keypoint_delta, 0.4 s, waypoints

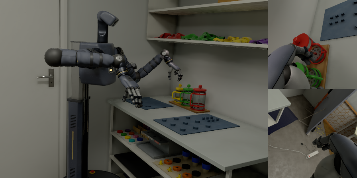R 8 325 1362, 0 100 0, 70 0 -72, 96, tips 15 -12 123, 21 106 124, 4 106 125, -13 107 122, -28 104 102. L 345 323 2239, 0 100 0, -88 0 47, 60, tips 15 -9 124, 24 -84 125, 6 -84 125, -10 -40 66, -21 -39 60. Base. Camera 565, 1 19 98, 100 -5 0

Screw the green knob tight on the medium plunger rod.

R500500500 L488500495495500500503500496t501500500i500500500m500500500r500500499l500500500 B500500500
